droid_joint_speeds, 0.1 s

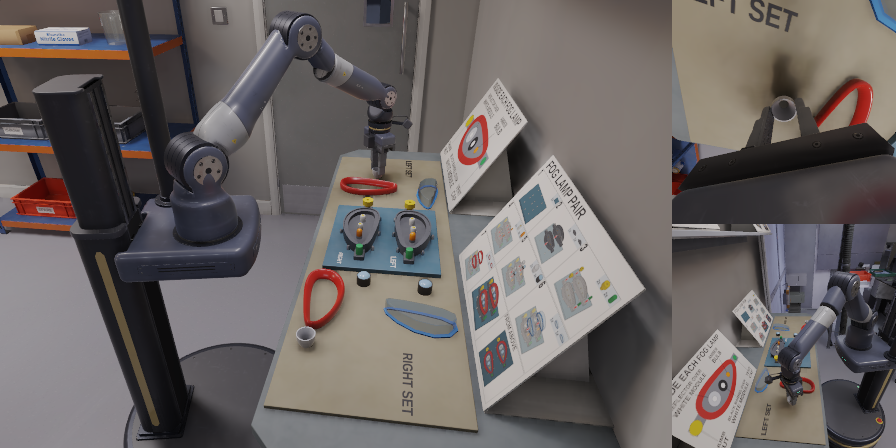R joints -35 55 64 0 61 14, 521 323 39, 0 0 -100, 35 -94 0, 33. Torso joints 542. Base. Camera 307 -953 625, 6 85 -52, 100 -7 -1

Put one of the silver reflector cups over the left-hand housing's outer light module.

[0.09, -0.25, 0.02, 0.00, 0.23, -0.09, 0.77, 0.000, 0.000, 0.000, 0.00]
